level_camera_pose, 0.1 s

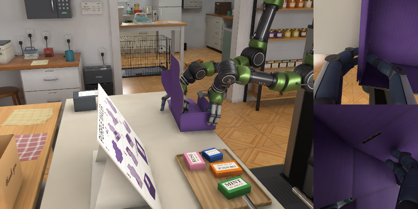R 71 522 1288, -29 77 -56, 88 -2 -48, 92, tips 0 -54 145, 12 60 144, -12 51 146. L 226 507 1112, -17 98 -14, -13 12 98, 3, tips 0 7 138, 12 -13 145, -12 -12 144. Base. Camera 545, 0 36 93, 100 1 0
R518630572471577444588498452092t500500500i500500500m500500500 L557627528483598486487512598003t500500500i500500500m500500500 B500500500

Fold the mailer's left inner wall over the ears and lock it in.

R518628577471579446589501454087t500503500i500493502m500498500 L557629528484598487488512599000t500489495i500517493m500517493
